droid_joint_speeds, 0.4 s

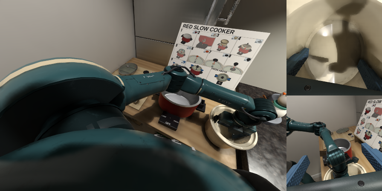R joints 59 27 -13 69 -64 103 -57, 520 -168 342, -17 97 -18, 99 17 0, 110. L joints 75 0 -90 65 -108 84 86, 502 -48 27, 7 3 -100, 34 -94 0, 103. Torso joints 458. Base. Head 50 49. Camera 78 61 504, 42 51 -75, 77 -64 0

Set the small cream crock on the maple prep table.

[0.00, 0.00, 0.00, 0.00, 0.00, 0.00, 0.00, 0.00, 0.00, 0.00, 0.00, 0.00, 0.00, 0.00, 0.00, 0.00, 0.000, 0.000, 0.000, 0.000, 0.00, 0.00]
